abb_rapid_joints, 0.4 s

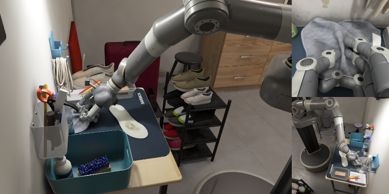R joints -46 76 -39 86 118 48 -38, 761 313 744, 52 45 -73, 67 -74 1, 2, tips 0 -10 175, 30 15 178, 0 16 179, -30 -25 119. Torso joints 770. Camera 160 844 1336, 42 -73 -54, -85 -53 5
MoveAbsJ [-45.8,75.7,-38.8,85.8,118.0,48.2,-38.4], vmax, fine, tool0;
g_MoveTo 2.4;
Set_thumb [0.0,-9.9,174.6];
Set_index [30.3,14.8,178.2];
Set_middle [0.0,15.9,178.9];
Set_ring [-30.3,-25.1,118.7];
Set_torso [770.3];

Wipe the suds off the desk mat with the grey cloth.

MoveAbsJ [-46.2,73.4,-38.8,88.1,114.5,50.0,-39.2], vmax, fine, tool0;
g_MoveTo 0.0;
Set_thumb [0.0,-13.0,175.6];
Set_index [30.3,14.6,177.9];
Set_middle [0.0,4.4,174.9];
Set_ring [-30.3,-25.2,119.5];
